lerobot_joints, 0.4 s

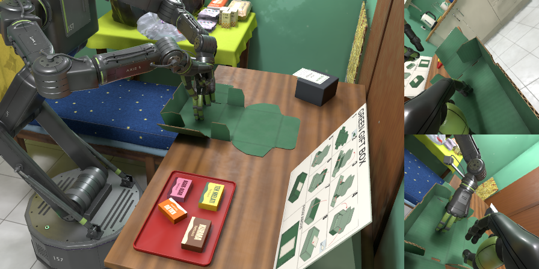R joints 79 44 -79 89 101 -51 -43, 547 -116 954, 21 8 -97, 21 97 13, 18, tips 15 32 123, 24 64 125, 6 65 124, -10 40 65, -21 40 59. L joints 63 26 -77 78 85 -51 -44, 525 18 816, 15 -1 -99, -9 100 -2, 92, tips 15 7 124, 24 -100 126, 6 -99 125, -10 -40 65, -21 -39 58. Torso joints 407. Base. Camera 872 -1246 1615, -22 79 -57, 96 28 2
{"right_j1.pos": 78.7, "right_j2.pos": 44.1, "right_j3.pos": -79.3, "right_j4.pos": 89.4, "right_j5.pos": 101.4, "right_j6.pos": -50.9, "right_j7.pos": -43.2, "right_grip.pos": 18, "right_thumb_x.pos": 15.4, "right_thumb_y.pos": 32.1, "right_thumb_z.pos": 123.1, "right_index_x.pos": 23.6, "right_index_y.pos": 64.1, "right_index_z.pos": 125.3, "right_middle_x.pos": 6.3, "right_middle_y.pos": 65.0, "right_middle_z.pos": 124.3, "right_ring_x.pos": -10.0, "right_ring_y.pos": 40.0, "right_ring_z.pos": 65.4, "right_little_x.pos": -21.4, "right_little_y.pos": 39.5, "right_little_z.pos": 58.5, "left_j1.pos": 63.2, "left_j2.pos": 25.8, "left_j3.pos": -77.1, "left_j4.pos": 78.4, "left_j5.pos": 85.4, "left_j6.pos": -50.8, "left_j7.pos": -44.5, "left_grip.pos": 96, "left_thumb_x.pos": 14.5, "left_thumb_y.pos": 7.5, "left_thumb_z.pos": 123.6, "left_index_x.pos": 24.0, "left_index_y.pos": -100.2, "left_index_z.pos": 125.5, "left_middle_x.pos": 6.5, "left_middle_y.pos": -98.8, "left_middle_z.pos": 125.2, "left_ring_x.pos": -9.7, "left_ring_y.pos": -40.5, "left_ring_z.pos": 64.7, "left_little_x.pos": -21.4, "left_little_y.pos": -39.4, "left_little_z.pos": 58.1, "t1.pos": 407.5, "forward.pos": 0.0, "left.pos": 0.0, "turn_left.pos": 0.0}

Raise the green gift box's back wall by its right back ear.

{"right_j1.pos": 77.5, "right_j2.pos": 40.8, "right_j3.pos": -78.9, "right_j4.pos": 82.3, "right_j5.pos": 101.8, "right_j6.pos": -51.7, "right_j7.pos": -49.4, "right_grip.pos": 23, "right_thumb_x.pos": 15.4, "right_thumb_y.pos": 28.3, "right_thumb_z.pos": 124.3, "right_index_x.pos": 23.6, "right_index_y.pos": 65.3, "right_index_z.pos": 125.5, "right_middle_x.pos": 6.3, "right_middle_y.pos": 65.1, "right_middle_z.pos": 125.4, "right_ring_x.pos": -9.9, "right_ring_y.pos": 40.0, "right_ring_z.pos": 66.4, "right_little_x.pos": -21.4, "right_little_y.pos": 38.6, "right_little_z.pos": 59.9, "left_j1.pos": 61.6, "left_j2.pos": 25.5, "left_j3.pos": -77.8, "left_j4.pos": 76.5, "left_j5.pos": 85.1, "left_j6.pos": -49.8, "left_j7.pos": -46.2, "left_grip.pos": 92, "left_thumb_x.pos": 15.3, "left_thumb_y.pos": 5.0, "left_thumb_z.pos": 124.3, "left_index_x.pos": 23.6, "left_index_y.pos": -98.3, "left_index_z.pos": 125.5, "left_middle_x.pos": 6.4, "left_middle_y.pos": -98.1, "left_middle_z.pos": 125.3, "left_ring_x.pos": -9.8, "left_ring_y.pos": -40.5, "left_ring_z.pos": 64.5, "left_little_x.pos": -20.9, "left_little_y.pos": -39.5, "left_little_z.pos": 57.8, "t1.pos": 406.9, "forward.pos": 0.0, "left.pos": 0.0, "turn_left.pos": 0.0}
